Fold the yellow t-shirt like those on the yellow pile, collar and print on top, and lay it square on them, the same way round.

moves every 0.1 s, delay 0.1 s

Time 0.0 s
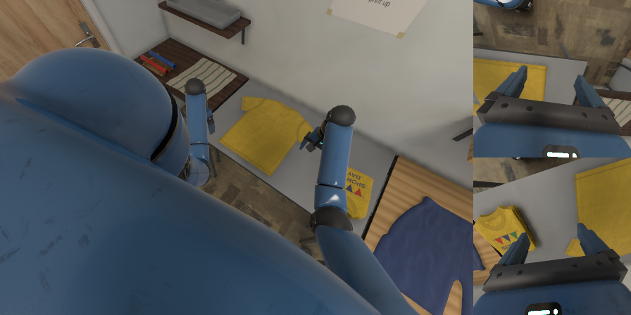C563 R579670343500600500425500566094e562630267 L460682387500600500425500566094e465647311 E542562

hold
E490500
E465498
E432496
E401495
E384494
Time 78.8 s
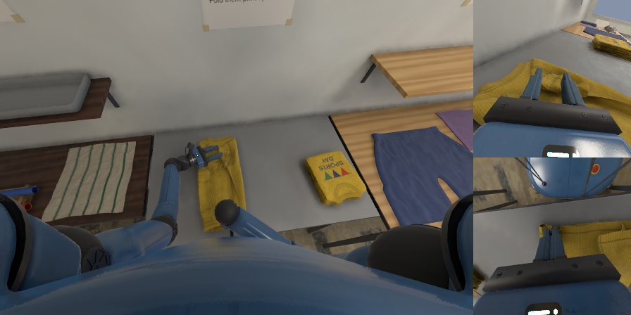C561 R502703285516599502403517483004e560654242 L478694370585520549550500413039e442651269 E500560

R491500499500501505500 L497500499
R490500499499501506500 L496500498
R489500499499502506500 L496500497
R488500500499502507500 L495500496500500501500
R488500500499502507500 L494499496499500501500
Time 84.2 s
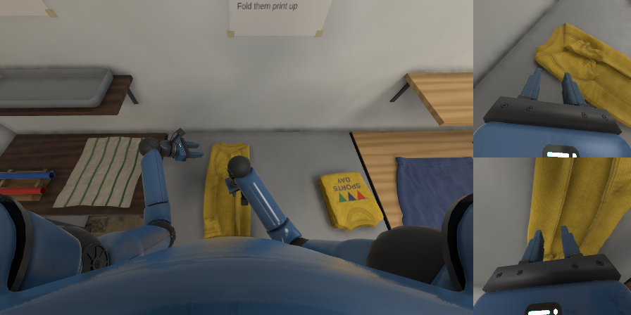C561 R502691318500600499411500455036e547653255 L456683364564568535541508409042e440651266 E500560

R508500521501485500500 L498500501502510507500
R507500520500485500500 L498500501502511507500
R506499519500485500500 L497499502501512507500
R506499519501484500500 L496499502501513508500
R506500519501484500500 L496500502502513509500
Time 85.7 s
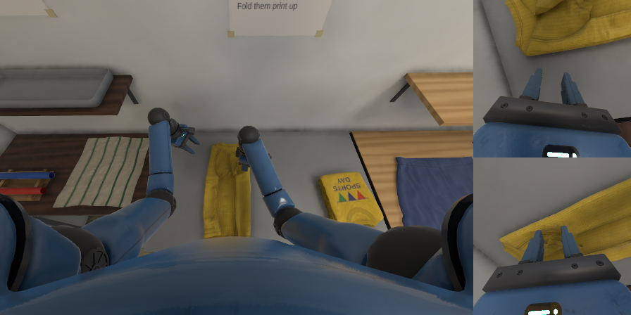C561 R510694351500600500485500401036e541647278 L449684367535594500454518413039e440643288 E500560

R502506510500485500500 L496500502503516506500
R501506506501488500500 L496500501503517505500
R500506502501493500500 L496500502503516504500
R499507500500497500500 L496500502503516504500
R498507500 L495501501503516504500
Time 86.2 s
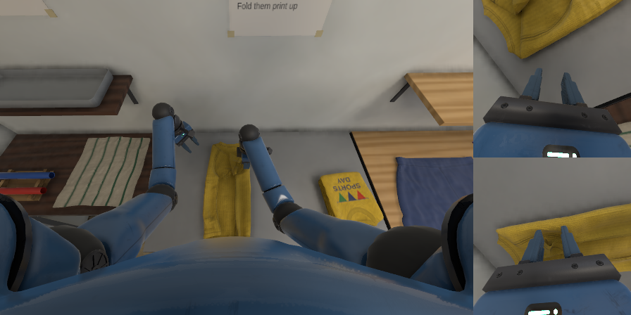C561 R511697353500600500500500400036e540647280 L447684368527596496430517431039e441641292 E500560

R498507500 L496501502503516504500
R499506500 L496501502503517504500
R499504500 L496501502503517505500
R498503500 L496501502503516505500
R497501500 L496501502503516504500
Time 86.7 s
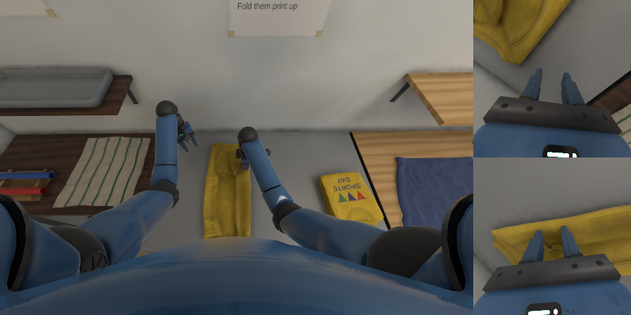C561 R510700353500600500500500400036e540647280 L445685369517598495410513458039e442640293 E500560

R495500500 L496501502503517504500
R492499499 L496501502503517504500
R489499499 L496501502503516504500
R486499500 L497501502503516504500
R484499500 L497501502503516505500
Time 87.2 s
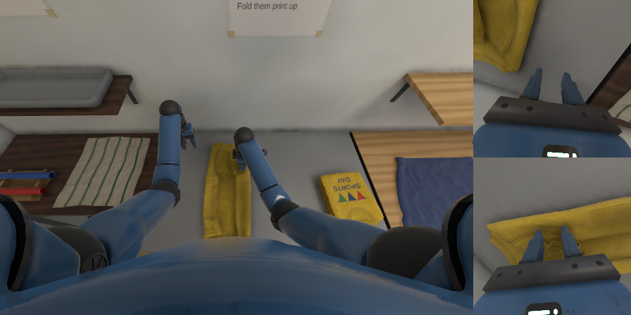C561 R505700353500600500500500400036e538646281 L443686370508600496401508489039e443640294 E500560

R484499500 L497501503503516505500
R483499500 L498501504503517504497
R483499500 L499501503502517503500
R482499500 L500501503502516502500
R482499500 L500501503501516501500
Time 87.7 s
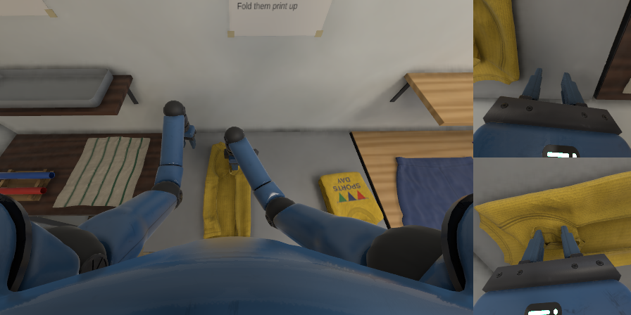C561 R495700353500600500500500400036e533644283 L442686372500600500402500521036e444640293 E500560

R482499500 L500501503500517501500
R481498500 L501501503500517500500
R482498500 L501501503500517500500
R483497500 L501501504500517500500
R485497501 L501502504500517500500
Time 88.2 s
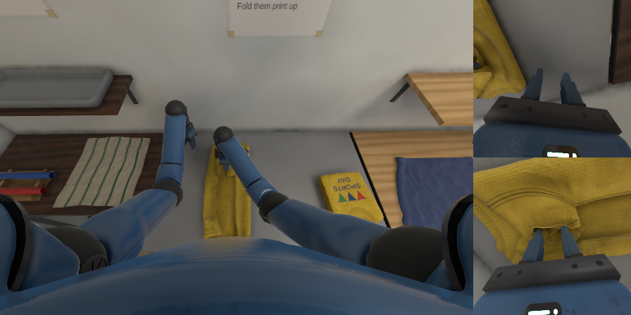C561 R485699353500600500500500400036e528641286 L442687374500600500414500552036e445639295 E500560

R487495502 L502502503500517500500
R490493503 L502501504500517500500
R493494502 L502501504500516500500
R496495503 L502501504500516500500
R499495504 L502502504500517500500
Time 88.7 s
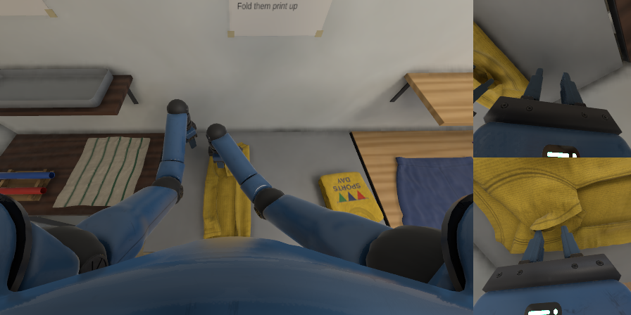C561 R480696355500600500500500400036e525638288 L443688376500600500436500576036e445638297 E500560

R503496506 L503502504500517500500
R506495509 L503502504500516500500
R508493512 L504501504501516500500
R510492515 L507502504501514500500
R512492516 L510502504500512500500
